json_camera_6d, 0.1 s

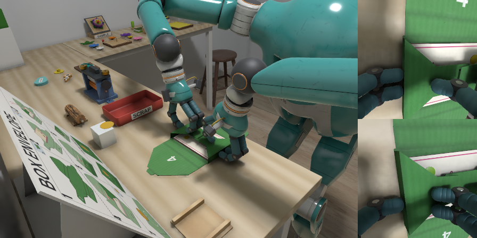R 23 32 743, 24 93 29, 58 11 -81, 32, tips 0 -25 130, 12 24 131, -12 24 131. L 100 75 669, -16 68 72, -62 -63 46, 32, tips 0 25 130, 12 -24 131, -12 -24 130. Base. Camera 436, -7 -85 -53
{"right": {"position": [0.023, 0.032, 0.743], "rotation": [0.782, -0.361, 0.508, 0.576, 0.109, -0.810], "gripper": 0.032, "thumb": [0.000, -0.025, 0.130], "index": [0.012, 0.024, 0.131], "middle": [-0.012, 0.024, 0.131]}, "left": {"position": [0.100, 0.075, 0.669], "rotation": [-0.766, 0.376, -0.521, -0.624, -0.632, 0.460], "gripper": 0.032, "thumb": [0.000, 0.025, 0.130], "index": [0.012, -0.024, 0.131], "middle": [-0.012, -0.024, 0.130]}, "base": [0.000, 0.000, 0.000]}

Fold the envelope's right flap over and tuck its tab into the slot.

{"right": {"position": [0.024, 0.033, 0.743], "rotation": [0.782, -0.361, 0.508, 0.577, 0.109, -0.810], "gripper": 0.031, "thumb": [0.000, -0.024, 0.129], "index": [0.012, 0.024, 0.131], "middle": [-0.012, 0.024, 0.131]}, "left": {"position": [0.100, 0.075, 0.669], "rotation": [-0.766, 0.377, -0.521, -0.624, -0.631, 0.460], "gripper": 0.033, "thumb": [0.000, 0.026, 0.130], "index": [0.012, -0.025, 0.131], "middle": [-0.012, -0.025, 0.130]}, "base": [0.000, 0.000, 0.000]}
